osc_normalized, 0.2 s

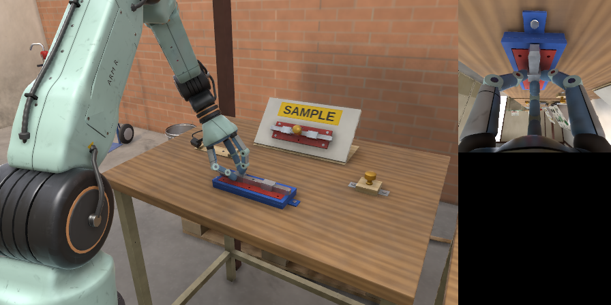R 448 -17 44, -6 -52 -85, 82 -51 25, 14, tips 0 -20 146, 15 9 146, -7 4 141. Base. Camera -238 -373 456, 79 44 -42, 47 -88 -5

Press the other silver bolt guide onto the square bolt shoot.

[-0.001, 0.011, -0.046, 0.000, 0.000, 0.000, 1.00, 0.000, 0.047, -0.028, -0.057, -0.031, -0.044, 0.052, -0.034, -0.041, 0.000, 0.000, 0.000]
